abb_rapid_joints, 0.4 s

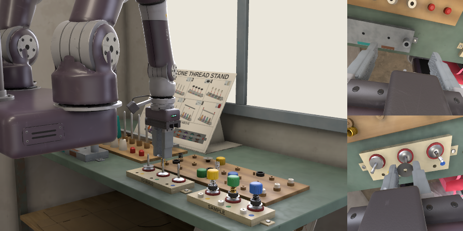R joints -27 31 31 101 1 18 27, 373 -26 80, -1 0 -100, -1 -100 0, 28. L joints 20 16 25 104 0 35 -20, 396 311 190, 0 0 -100, 0 -100 0, 94. Torso joints 745. Base. Camera -360 -944 385, 63 75 -17, 76 -65 -1
T_ROB_R: MoveAbsJ [-27.3,30.5,30.5,101.0,0.7,18.2,27.0], vmax, fine, tool0;
T_ROB_R: g_MoveTo 27.7;
T_ROB_L: MoveAbsJ [20.0,15.8,25.3,104.3,0.0,34.6,-20.0], vmax, fine, tool0;
T_ROB_L: g_MoveTo 94.0;
Set_torso [744.7];
Set_base [0.0,0.0,0.0];

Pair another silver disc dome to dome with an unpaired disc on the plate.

T_ROB_R: MoveAbsJ [-27.2,31.7,30.9,100.3,0.8,17.3,26.9], vmax, fine, tool0;
T_ROB_R: g_MoveTo 0.0;
Set_base [0.1,0.0,0.0];
